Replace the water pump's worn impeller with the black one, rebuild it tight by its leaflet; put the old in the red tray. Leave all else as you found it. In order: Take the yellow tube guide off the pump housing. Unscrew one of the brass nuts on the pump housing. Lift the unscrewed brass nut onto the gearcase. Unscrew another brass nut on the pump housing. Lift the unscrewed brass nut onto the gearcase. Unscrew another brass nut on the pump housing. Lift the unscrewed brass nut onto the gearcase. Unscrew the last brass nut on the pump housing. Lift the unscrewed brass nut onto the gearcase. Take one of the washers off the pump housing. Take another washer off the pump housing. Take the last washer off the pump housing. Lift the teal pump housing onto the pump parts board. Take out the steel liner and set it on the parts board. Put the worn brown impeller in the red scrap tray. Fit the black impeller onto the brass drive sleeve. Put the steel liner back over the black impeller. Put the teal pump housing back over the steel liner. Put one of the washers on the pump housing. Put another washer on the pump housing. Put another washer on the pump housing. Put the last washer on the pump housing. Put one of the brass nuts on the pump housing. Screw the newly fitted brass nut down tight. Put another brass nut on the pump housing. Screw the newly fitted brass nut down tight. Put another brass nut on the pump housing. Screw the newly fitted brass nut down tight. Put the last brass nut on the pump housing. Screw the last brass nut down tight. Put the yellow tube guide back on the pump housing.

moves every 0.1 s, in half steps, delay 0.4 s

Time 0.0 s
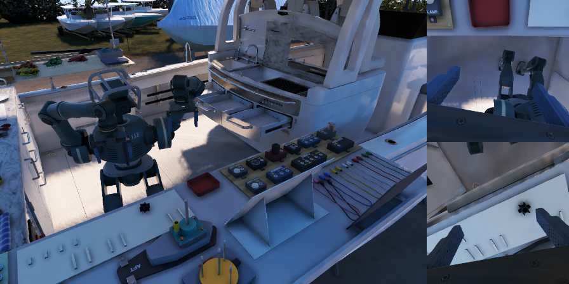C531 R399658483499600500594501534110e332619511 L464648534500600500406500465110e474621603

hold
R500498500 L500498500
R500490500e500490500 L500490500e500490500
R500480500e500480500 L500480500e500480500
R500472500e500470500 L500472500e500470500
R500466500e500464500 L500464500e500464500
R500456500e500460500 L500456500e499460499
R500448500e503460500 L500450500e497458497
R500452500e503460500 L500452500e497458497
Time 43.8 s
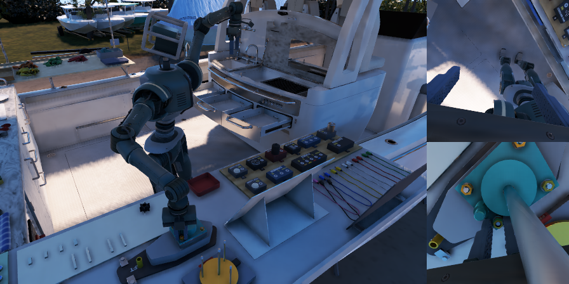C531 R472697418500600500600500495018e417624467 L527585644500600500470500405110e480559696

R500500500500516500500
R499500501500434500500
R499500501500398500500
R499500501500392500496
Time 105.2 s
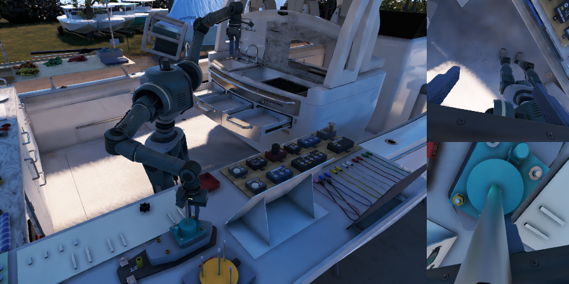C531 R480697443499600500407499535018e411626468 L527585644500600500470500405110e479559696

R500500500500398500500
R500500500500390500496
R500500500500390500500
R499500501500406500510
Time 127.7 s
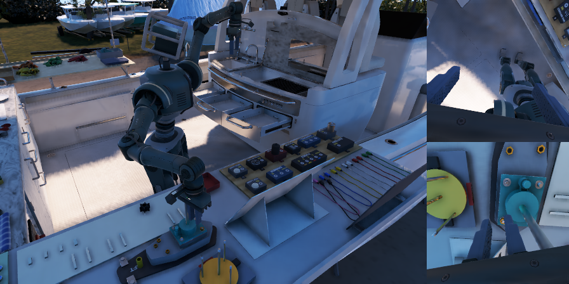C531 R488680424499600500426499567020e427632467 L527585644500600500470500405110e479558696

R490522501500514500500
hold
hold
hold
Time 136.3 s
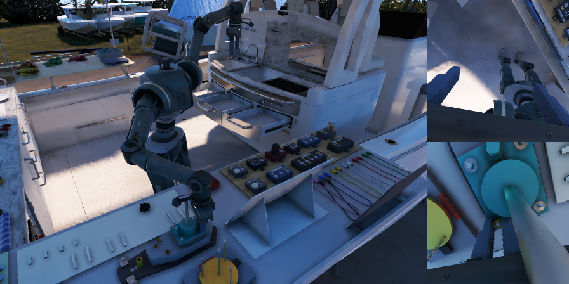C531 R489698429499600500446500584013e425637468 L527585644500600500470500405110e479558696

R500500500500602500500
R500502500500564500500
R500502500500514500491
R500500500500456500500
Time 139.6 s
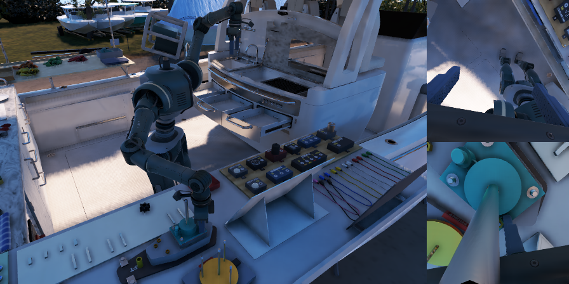C531 R489698429499600500513500599018e425637468 L527585644500600500470500405110e479558696

R499500499500394500500
R499500499500398500494
R499500499500438500500
R499500499500486500510
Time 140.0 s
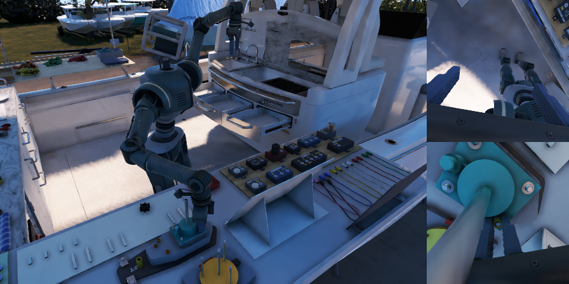C531 R489697429499600500488500599014e425637468 L527585644500600500470500405110e479558696

R500500500500542500504
R500500500500588500500
R501500501500606500500
R500500500500602500500
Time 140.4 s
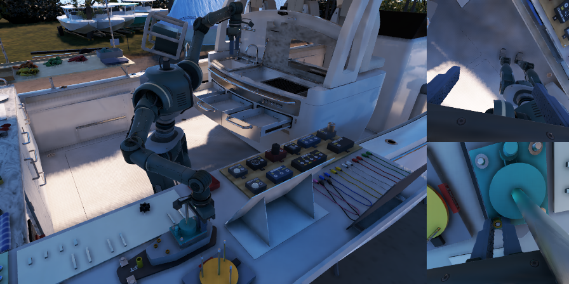C531 R489697429499600500445500583017e425636468 L527585644500600500470500405110e479558696

R500502500500564500500
R500502500500514500491
R500500500500456500500
R500500497500412500500
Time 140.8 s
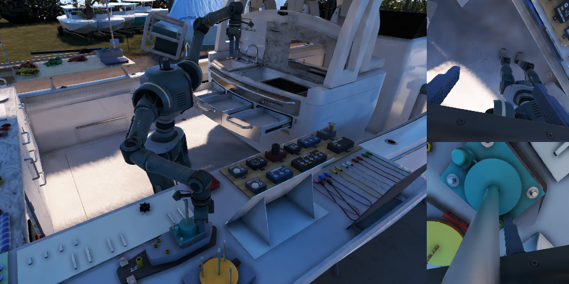C531 R489697429499600500513500599018e425637468 L527585644500600500470500405110e479558696

R500500500500394500500
R500500500500398500495
R500500500500436500500
R500500500500486500510
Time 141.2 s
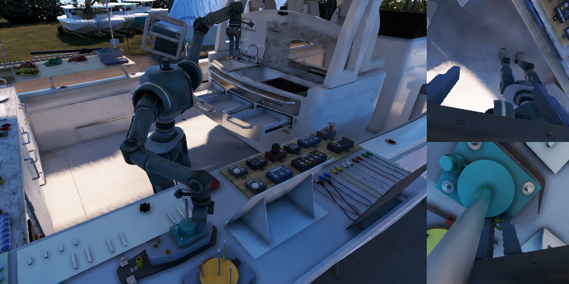C531 R489698429499600500489500599013e425637468 L527585644500600500470500405110e479558696

R500500500500544500505
R500500500500588500500
R500500500500606500500
R500500500500600500500
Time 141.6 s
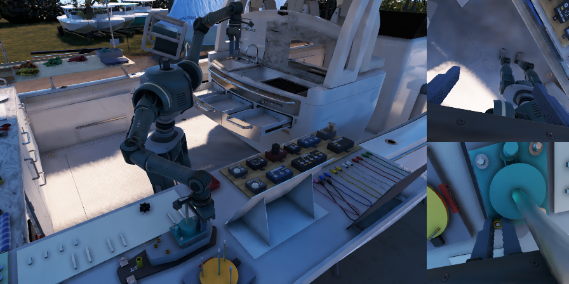C531 R489697429499600500445500583015e425636468 L527585644500600500470500405110e479558696

R500500500500562500500
R500500500500514500491
R500500500500458500500
R499500499500412500500
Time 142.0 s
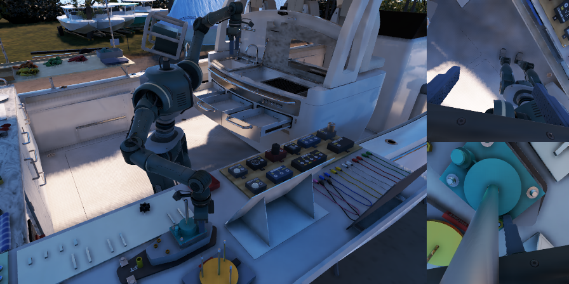C531 R489697429499600500513500599018e425637468 L527585644500600500470500405110e479558696

R500500500500394500500
R500500500500398500496
R500500500500436500500
R500500500499486501510
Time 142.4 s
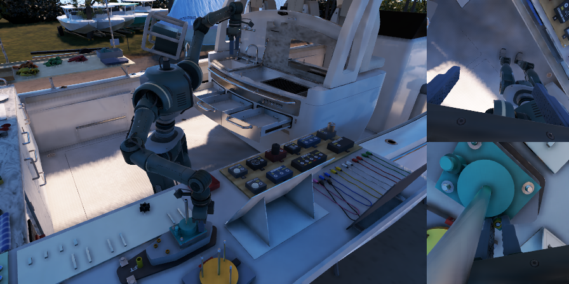C531 R489697429500600500488500599012e425637468 L527585644500600500470500405110e479558696

R500500500500544500506
R500500500500588500500
R500500500500606500500
R500500500500600500500
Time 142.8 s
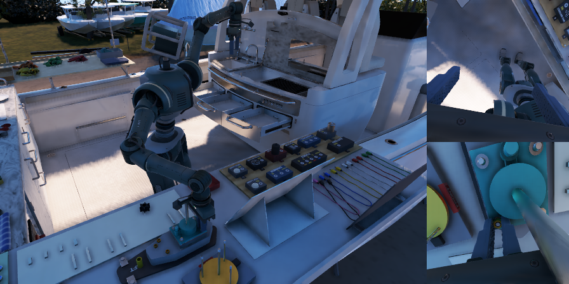C531 R489697429499600500445500583017e425637468 L527585644500600500470500405110e479558696

R500500500500564500500
R500500500500514500491
R500500500500456500500
R499500499500412500500
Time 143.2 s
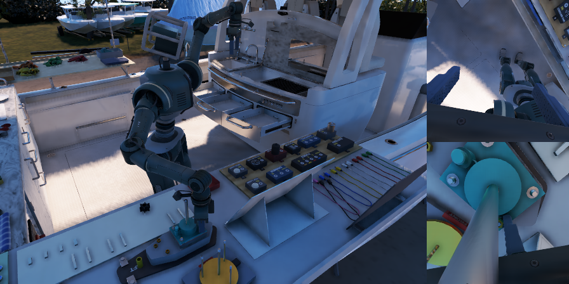C531 R489697429499600500513500599018e425637468 L527585644500600500470500405110e479558696

R500500500500394500500
R501500499500398500496
R501500499500436500504
R500500500500486500510
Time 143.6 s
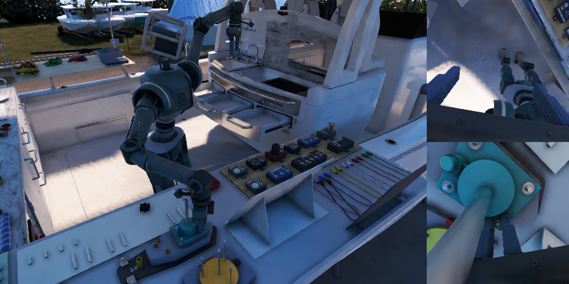C531 R489697429499600500488500599013e425637468 L527585644500600500470500405110e479558696

R500500500500544500506
R500500500500588500500
R500500500500606500500
R500500500500602500500
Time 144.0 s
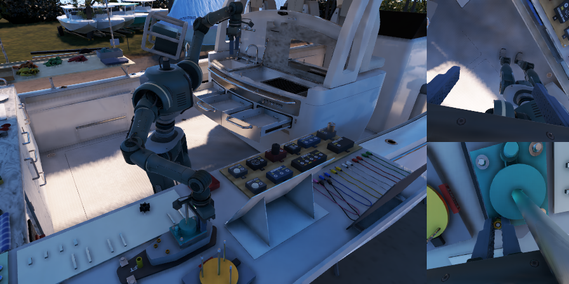C531 R489697429499600500445500583017e425637468 L527585644500600500470500405110e479558696

R500500500500564500500
R501500501500514500491
R501500501500456500500
R499500499500412500500
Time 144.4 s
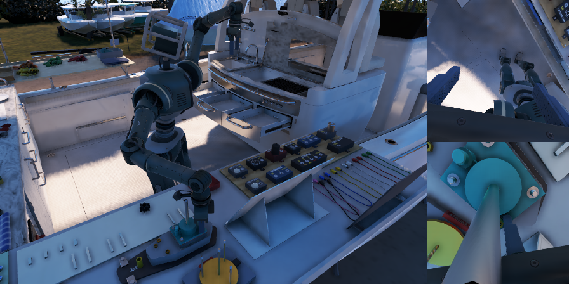C531 R489697429499600500513500599018e425637468 L527585644500600500470500405110e479558696

R500500500500394500500
R500500500500398500495
R501500499500436500500
R500500500500478500500
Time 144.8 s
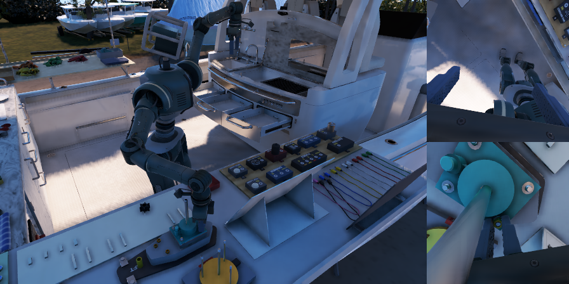C531 R489697429499600500489500599013e425637468 L527585644500600500470500405110e479558696

hold
hold
R500500500500546500510
R500500500500592500506
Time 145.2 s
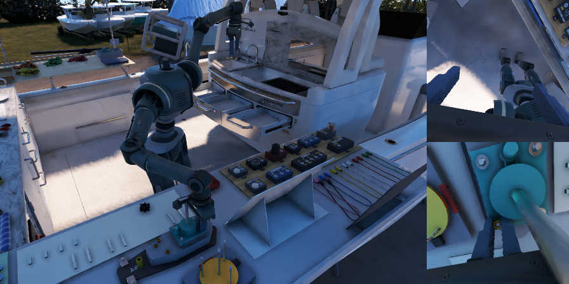C531 R489697429499600500443500582012e425637468 L527585644500600500470500405110e479558696

R500500500500608500500
R500500500500602500500
R500500500500564500500
R500500500500514500491
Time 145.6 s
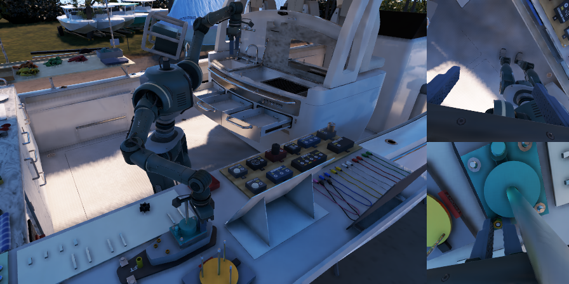C531 R489697429499600500474500597019e425637468 L527585644500600500470500405110e479558696

R500500500500456500500
R501500499500412500500
R501500499500394500500
R500500500500398500495
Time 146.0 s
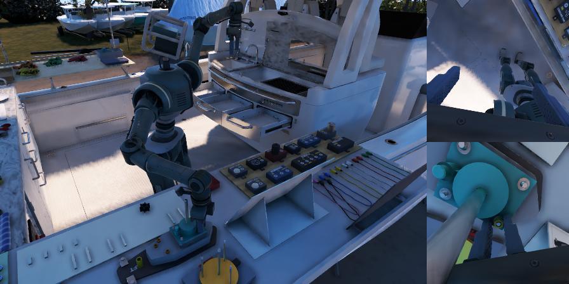C531 R489697429499600500521500598014e425637468 L527585644500600500470500405110e479558696

R500500500500436500500
R500500500500486500510
R500500500500544500505
R500500500500588500500
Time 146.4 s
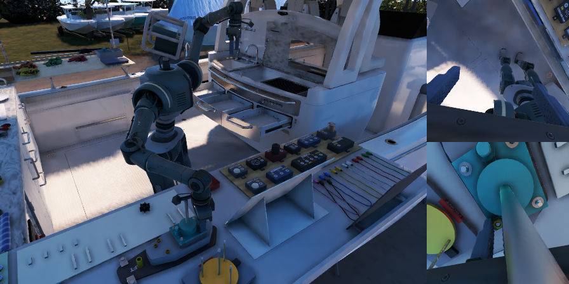C531 R489697429499600500451500587013e425637468 L527585644500600500470500405110e479558696

R500502500500606500500
R500500500500602500500
R500500500500564500500
R500500500500514500491
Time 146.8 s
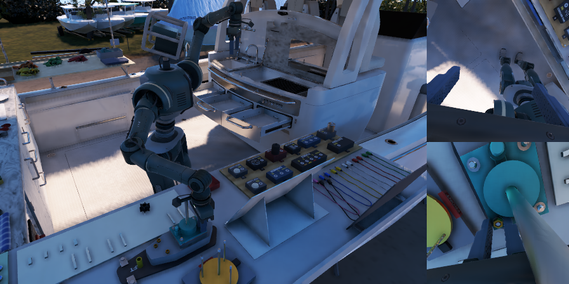C531 R489697429499600500474500597018e425637468 L527585644500600500470500405110e479558696

R500500500500456500500
R500500497500412500500
R500500500500394500500
R500500500500398500494
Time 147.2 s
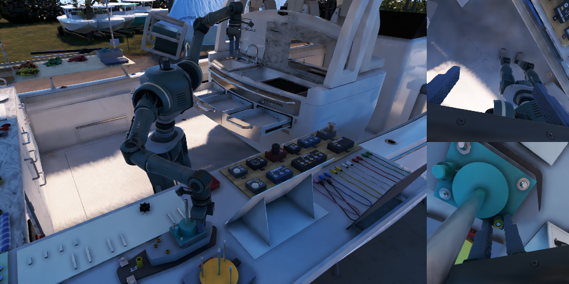C531 R489697429499600500521500598014e425638468 L527585644500600500470500405110e479558696

R500500500500436500500
R500500500500484500510
R500500500500542500504
R500500500500588500500
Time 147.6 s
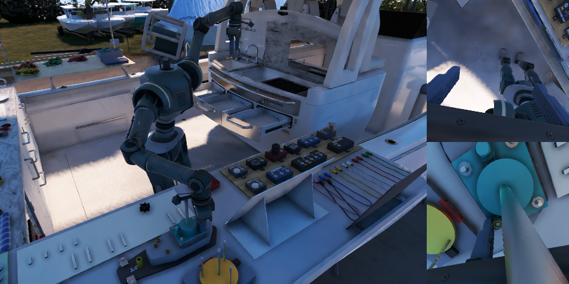C531 R489697429499600500451500587014e425637468 L527585644500600500470500405110e479558696

R500500500500606500500
R500500500500602500500
R500500500500564500500
R500500500500514500491
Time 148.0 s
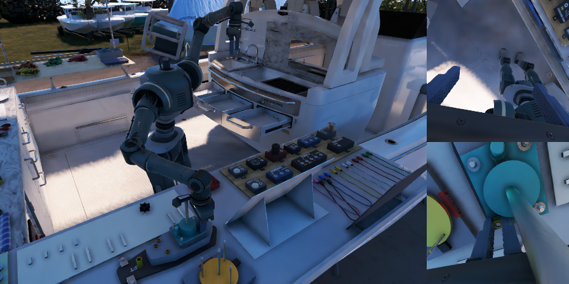C531 R489697429499600500474500597014e425637468 L527585644500600500470500405110e479558696

R500500500500456500500
R499500499500412500500
R499500499500394500500
R499500499500398500496
